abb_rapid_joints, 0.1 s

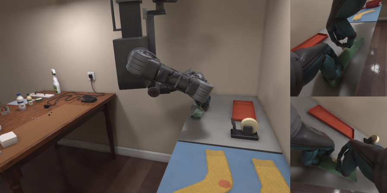R joints 61 1 -90 94 37 -108 120, 409 98 48, -12 6 -99, 84 -52 -14, 0, tips 16 38 106, 20 50 108, 7 45 63, -10 44 55. L joints 6 18 -7 105 -122 92 145, 424 153 11, -29 -16 -94, -50 87 0, 4, tips 18 -33 107, 18 -61 108, 7 -44 74, -10 -40 67. Torso joints 404. Base. Camera 96 -1162 561, -4 95 -32, 100 2 -8
T_ROB_R: MoveAbsJ [61.3,1.2,-90.0,94.1,36.7,-107.7,120.0], vmax, fine, tool0;
T_ROB_R: g_MoveTo 0.0;
T_ROB_R: Set_thumb [16.4,38.5,106.1];
T_ROB_R: Set_index [20.5,50.2,107.5];
T_ROB_R: Set_middle [6.6,44.7,62.7];
T_ROB_R: Set_ring [-10.0,43.6,55.4];
T_ROB_L: MoveAbsJ [5.7,17.6,-7.2,104.9,-122.2,92.2,145.1], vmax, fine, tool0;
T_ROB_L: g_MoveTo 3.9;
T_ROB_L: Set_thumb [17.6,-33.4,106.5];
T_ROB_L: Set_index [18.2,-60.9,107.6];
T_ROB_L: Set_middle [6.7,-43.6,73.8];
T_ROB_L: Set_ring [-10.1,-40.2,66.5];
Set_torso [404.3];
Set_base [0.0,0.0,0.0];

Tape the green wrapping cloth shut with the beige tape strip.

T_ROB_R: MoveAbsJ [60.1,0.4,-90.9,94.0,35.8,-107.8,121.2], vmax, fine, tool0;
T_ROB_R: g_MoveTo 0.5;
T_ROB_R: Set_thumb [18.5,46.5,101.9];
T_ROB_R: Set_index [20.9,42.6,102.4];
T_ROB_R: Set_middle [6.6,43.9,63.3];
T_ROB_R: Set_ring [-10.0,43.0,55.5];
T_ROB_L: MoveAbsJ [5.7,17.6,-7.2,104.9,-122.2,92.1,145.0], vmax, fine, tool0;
T_ROB_L: g_MoveTo 4.3;
T_ROB_L: Set_thumb [17.5,-32.7,107.1];
T_ROB_L: Set_index [18.2,-61.1,107.7];
T_ROB_L: Set_middle [6.6,-43.6,73.8];
T_ROB_L: Set_ring [-9.8,-40.0,65.9];
Set_base [0.0,-0.1,0.0];
